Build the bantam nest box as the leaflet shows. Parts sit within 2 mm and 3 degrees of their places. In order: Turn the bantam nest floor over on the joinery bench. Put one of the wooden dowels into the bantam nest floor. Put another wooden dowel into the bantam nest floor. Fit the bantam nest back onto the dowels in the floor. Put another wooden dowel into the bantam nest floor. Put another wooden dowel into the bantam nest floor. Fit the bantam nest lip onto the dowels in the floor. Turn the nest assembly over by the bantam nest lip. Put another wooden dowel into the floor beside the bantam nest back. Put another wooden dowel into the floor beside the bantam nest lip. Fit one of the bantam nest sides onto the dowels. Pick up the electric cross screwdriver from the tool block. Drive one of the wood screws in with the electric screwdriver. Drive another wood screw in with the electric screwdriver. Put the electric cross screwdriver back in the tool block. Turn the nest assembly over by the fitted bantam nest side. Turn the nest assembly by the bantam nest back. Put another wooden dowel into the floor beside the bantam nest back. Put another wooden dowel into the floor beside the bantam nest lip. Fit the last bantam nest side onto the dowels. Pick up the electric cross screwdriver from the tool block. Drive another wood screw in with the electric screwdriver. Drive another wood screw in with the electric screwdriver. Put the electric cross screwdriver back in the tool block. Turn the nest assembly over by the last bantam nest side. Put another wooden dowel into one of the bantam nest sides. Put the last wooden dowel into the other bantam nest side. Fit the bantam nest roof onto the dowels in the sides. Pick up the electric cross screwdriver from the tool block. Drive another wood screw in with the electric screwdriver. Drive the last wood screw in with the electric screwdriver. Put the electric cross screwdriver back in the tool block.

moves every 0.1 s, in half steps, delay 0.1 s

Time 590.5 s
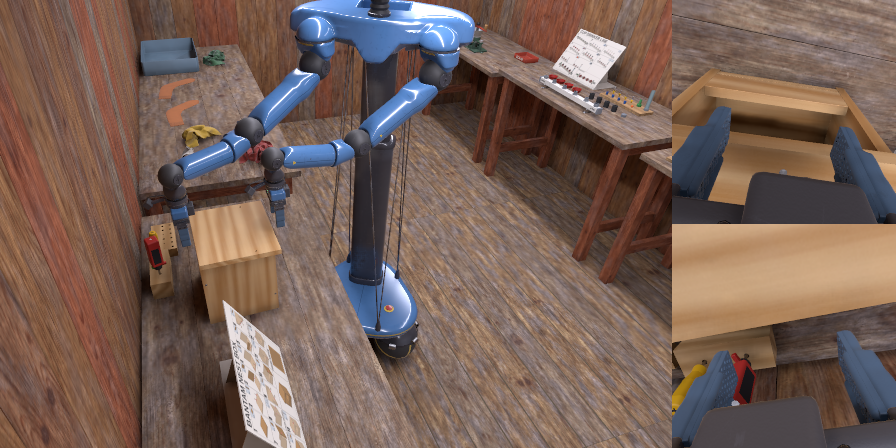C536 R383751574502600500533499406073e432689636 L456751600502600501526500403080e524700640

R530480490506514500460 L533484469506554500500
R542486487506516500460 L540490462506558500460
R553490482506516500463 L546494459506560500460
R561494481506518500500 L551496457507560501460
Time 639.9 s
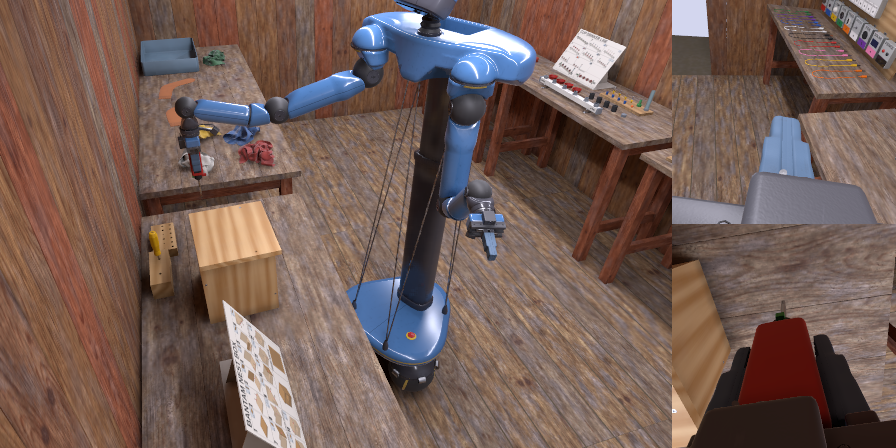C536 R370734655500600500465500594046e443687679 L606714506500527404400500500000e601750623

B534473501
B534474501
B533475500
B532476500
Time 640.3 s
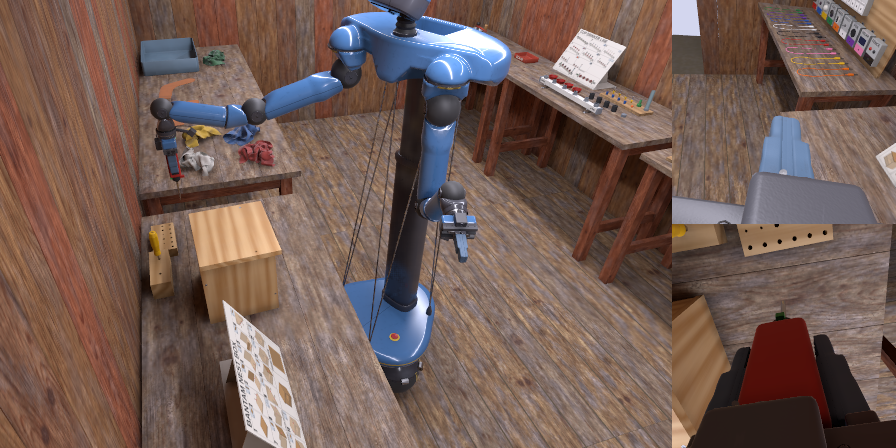C536 R350735653500600500465500594046e424687676 L586713504500527404400500500000e582750620

B530477501
L503500499 B528479501
B525481500
B522483500
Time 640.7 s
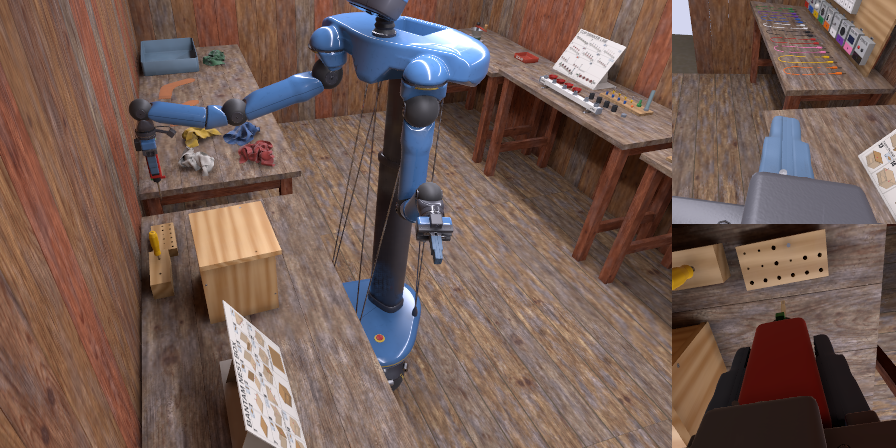C536 R334735650500600500465500594046e408687674 L570714502500527404400500500000e567750619

B519485500
B515488500
B511492500
B507495500
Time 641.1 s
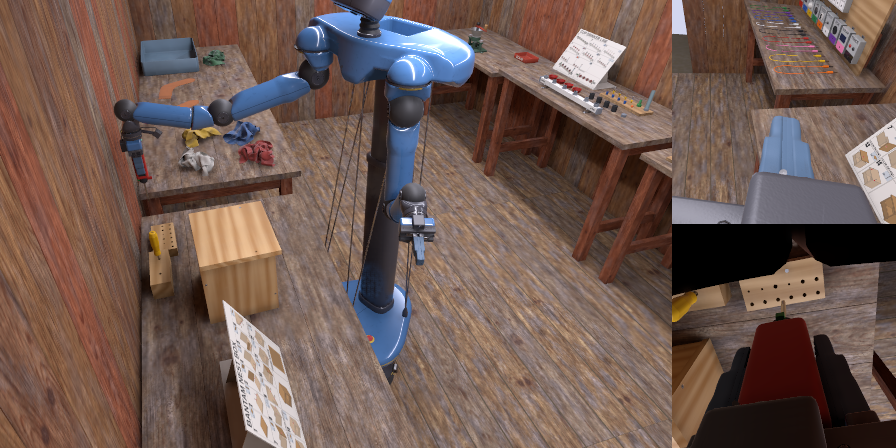C536 R324735649500600500465500594046e400687673 L560713501500527404400500500000e558750618

hold
hold
hold
hold
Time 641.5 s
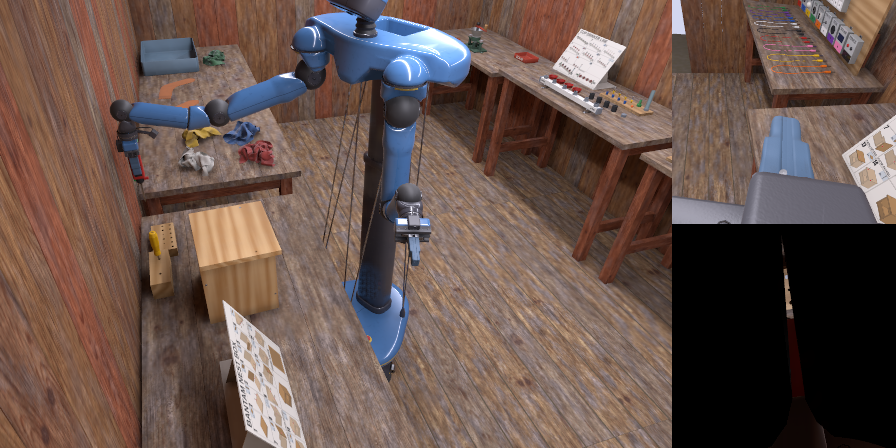C536 R323735649500600500465500594046e399687673 L559714501500527404400500500000e557750617

hold
hold
hold
hold
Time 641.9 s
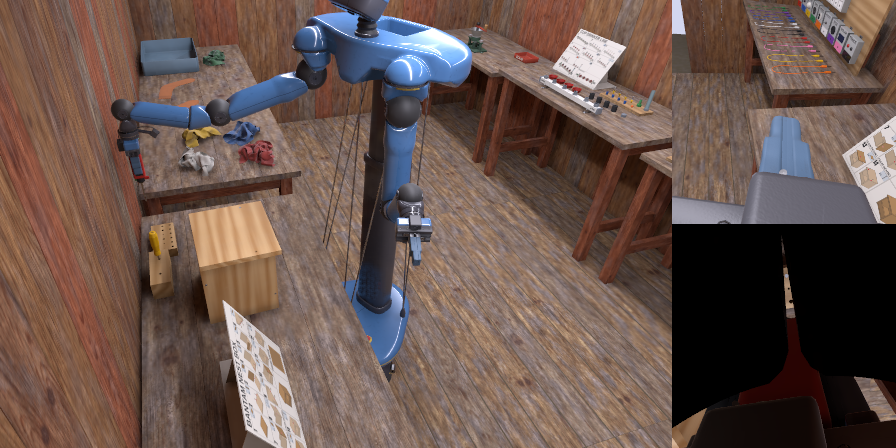C536 R323735649500600500465500594046e399687673 L559714501500527404400500500000e557750617

hold
hold
hold
R500502500 L502504501
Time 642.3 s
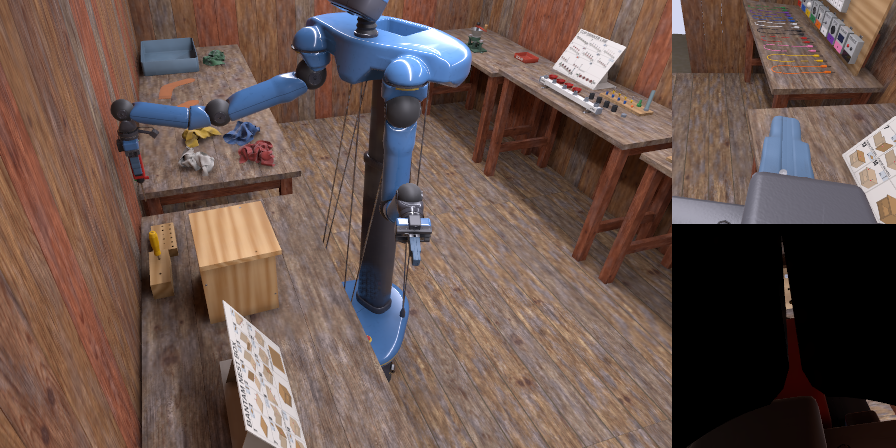C536 R323735649500600500465500594046e399687673 L559714501500527404400500500000e557750617

R500514500e500516500 L500516500e500516500
R502528501e500532500 L500530500e499534497
R502538501e500542500 L500540500e500542500
R500544500e500542500 L503548499e500540507
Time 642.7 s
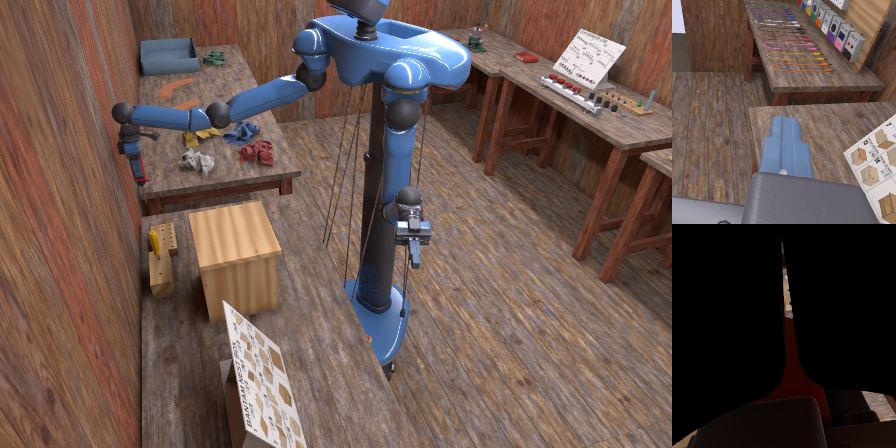C536 R323740649500600500465500594046e399694673 L559719501500527404400500500000e557756618

R500546500e500542500 L503550499e500540507
R502540501e500540500 L502542501e501540503
R502534501e500538500 L502538501e500540500
R503534499e500538500 L502538501e500540500
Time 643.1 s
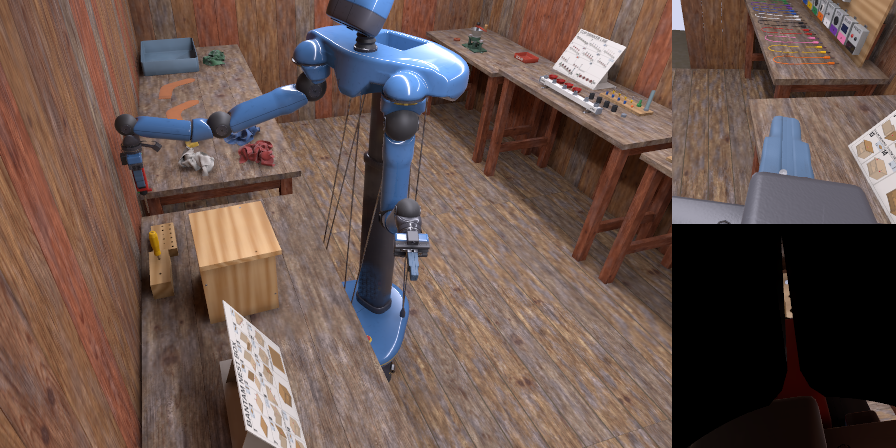C536 R323750649500600500465500594046e399703673 L559729501500527404400500500000e557765619

R501534498e500538500 L500538500e500540500
R500534500e500538500 L500538500e501540498
R500536500e500538500 L502540501e500540500
R502536501e500540500 L502538501e500540500
